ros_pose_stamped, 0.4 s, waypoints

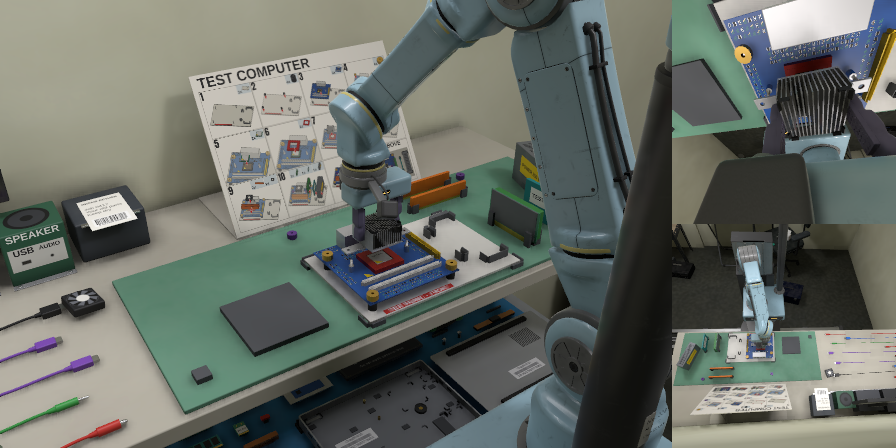R 466 56 98, 1 1 -100, -2 -100 -1, 55. Base. Camera -257 564 625, 73 -46 -50, -55 -84 -2
pose: {position: {x: 0.4660, y: 0.0563, z: 0.0984}, orientation: {x: -1.000, y: 0.008, z: -0.003, w: 0.006}}
gripper: {position: 0.0553}
base: {forward: 0.0000, left: 0.0000, turn_left: 0.000}

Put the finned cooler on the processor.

pose: {position: {x: 0.4631, y: 0.0525, z: 0.0897}, orientation: {x: -1.000, y: 0.012, z: -0.002, w: 0.004}}
gripper: {position: 0.0456}
base: {forward: -0.0002, left: 0.0004, turn_left: 0.000}
